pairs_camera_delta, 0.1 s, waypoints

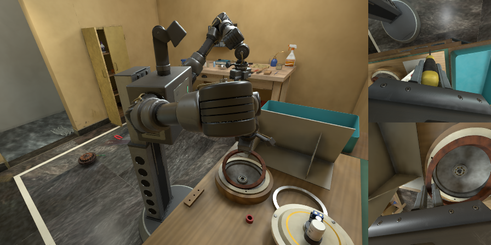R 273 117 762, 29 60 75, -42 78 -46, 13. L 310 -180 1007, 7 87 48, 89 -27 37, 29. Base. Camera 634, -7 -87 -48

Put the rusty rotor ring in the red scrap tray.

R: position x=-8 y=-9 z=-21 rotation rx=+6.0 ry=+1.1 rz=-3.0 grip=-13 | L: position x=+0 y=+0 z=+1 rotation rx=-0.2 ry=+0.7 rz=-0.1 grip=-29 | base forward=+0 left=+0 turn_left=+0.1
